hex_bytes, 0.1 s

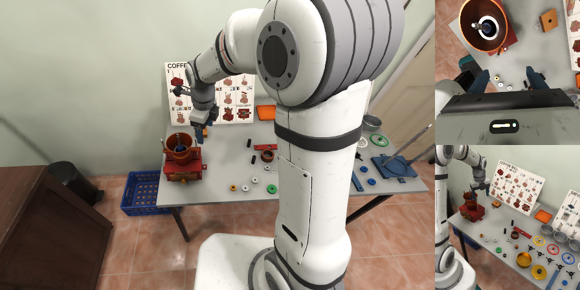R -43 508 474, 0 100 0, 33 0 94, 79. Base. Camera 731, 0 78 63, 100 0 0

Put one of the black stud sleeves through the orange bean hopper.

72585B8A27FA7EB774A52800800800
